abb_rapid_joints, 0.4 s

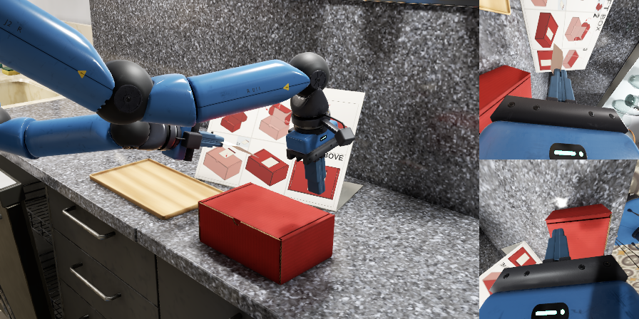R joints -4 47 50 4 -88 -111, 724 -161 169, 16 7 -98, -89 -41 -18, 0. L joints -32 4 95 -63 -60 -24, 601 91 196, 88 36 -31, 30 10 95, 0. Torso joints 845. Base. Camera 272 -1029 576, 30 89 -34, 95 -33 0
T_ROB_R: MoveAbsJ [-3.6,46.8,50.2,3.7,-87.5,-111.0], vmax, fine, tool0;
T_ROB_R: g_MoveTo 0.0;
T_ROB_L: MoveAbsJ [-32.2,4.2,95.3,-62.7,-60.3,-23.8], vmax, fine, tool0;
T_ROB_L: g_MoveTo 0.3;
Set_torso [845.0];
Set_base [0.0,0.0,0.0];

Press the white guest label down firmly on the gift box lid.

T_ROB_L: MoveAbsJ [-42.5,15.8,79.0,-70.0,-67.5,-12.3], vmax, fine, tool0;
T_ROB_L: g_MoveTo 0.4;
Set_base [0.0,0.2,0.0];
